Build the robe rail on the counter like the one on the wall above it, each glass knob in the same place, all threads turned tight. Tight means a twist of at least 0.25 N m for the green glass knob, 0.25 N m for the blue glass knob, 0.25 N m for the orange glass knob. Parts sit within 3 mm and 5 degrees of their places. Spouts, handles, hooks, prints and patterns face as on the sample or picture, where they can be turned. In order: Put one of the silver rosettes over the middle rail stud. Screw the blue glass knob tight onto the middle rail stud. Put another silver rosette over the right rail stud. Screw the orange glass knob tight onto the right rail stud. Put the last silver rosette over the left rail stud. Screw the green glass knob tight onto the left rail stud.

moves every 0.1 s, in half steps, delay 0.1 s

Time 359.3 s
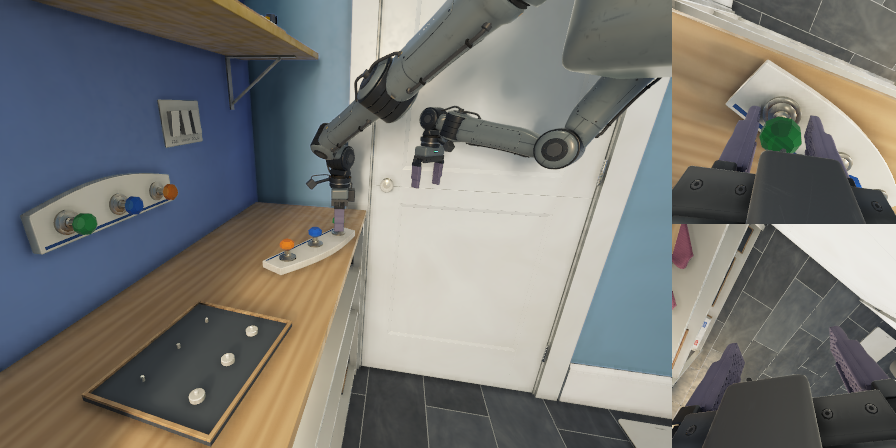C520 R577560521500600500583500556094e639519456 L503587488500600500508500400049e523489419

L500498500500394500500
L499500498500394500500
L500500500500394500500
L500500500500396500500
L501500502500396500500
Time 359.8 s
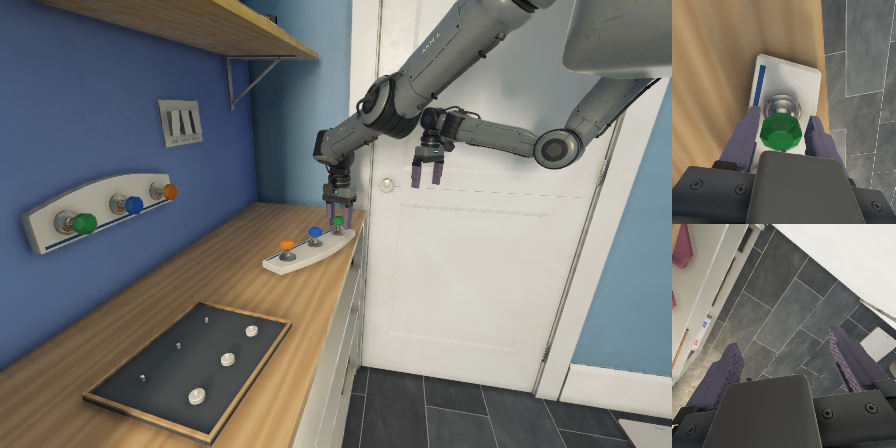C520 R577560521500600500583500556094e639520456 L502587488500600500589500454049e525497414

L501500502500396500500
L500502500498396501500
L500502500498394501500
L501500502501394502500
L500500500501396502500
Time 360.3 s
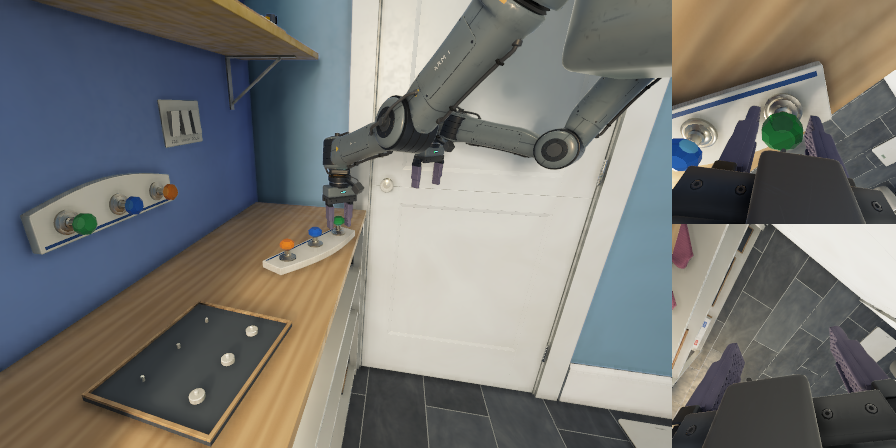C520 R577560521500600500583500556094e639520456 L502587488501600499591500542049e531505410

L500500500500396500500
L500500500500396500500
L500500500501396502500
L500502500499396503500
L499500503500396500500
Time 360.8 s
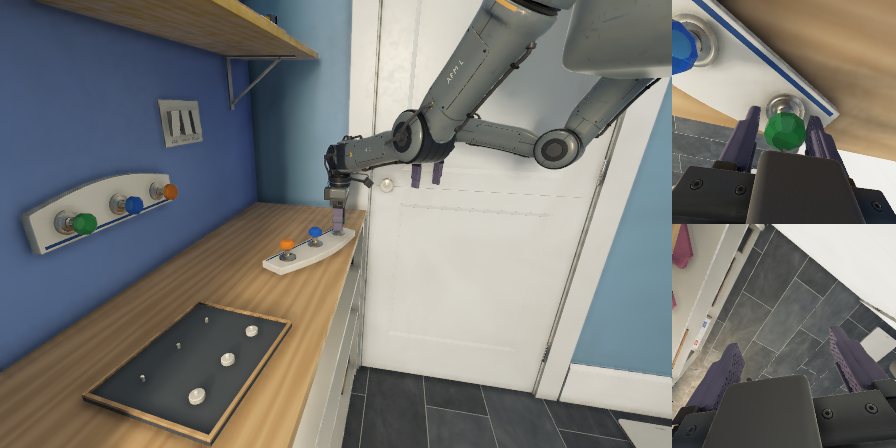C520 R577560521500600500583500556094e639520456 L502587488500600500503500600049e539510408

L499498503500396500500
L500500500498396501500
L500500500499396503500e512494514
L498498501501396502500
L499500498500396500500
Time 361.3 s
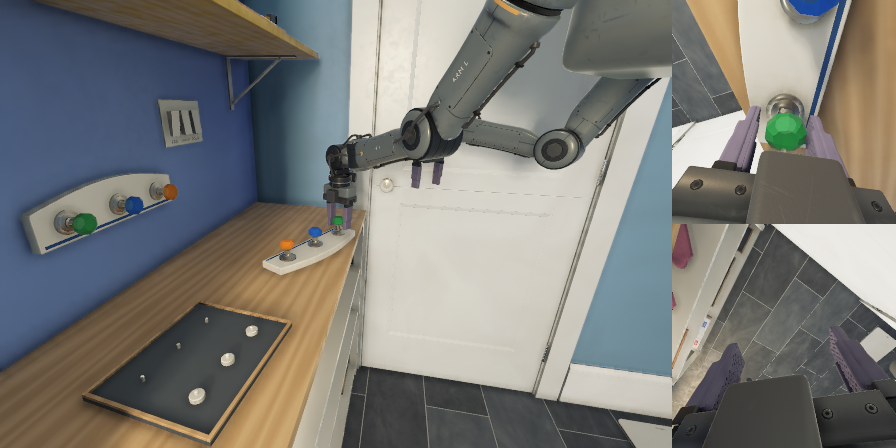C520 R577560521500600500583500556094e640520456 L503587488500600500423500564049e544508412

L500500500500396500500
L501500502498396501500
L500500500498396501500
L498500501500404500500
L500500500500440500500e501486513
